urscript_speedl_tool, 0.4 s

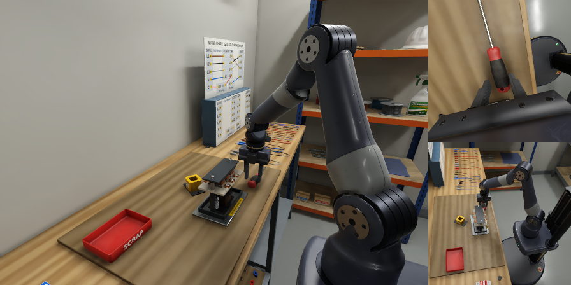R 148 440 769, -1 100 0, 89 1 -45, 42. Base. Camera 489, 0 36 93, 100 1 0

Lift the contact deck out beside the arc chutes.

speedl(in_tool([-0.004, -0.002, -0.197, 0.00, 0.00, 0.00]), a=5)
rq_move(158)
set_base([0.000, 0.000, 0.000])
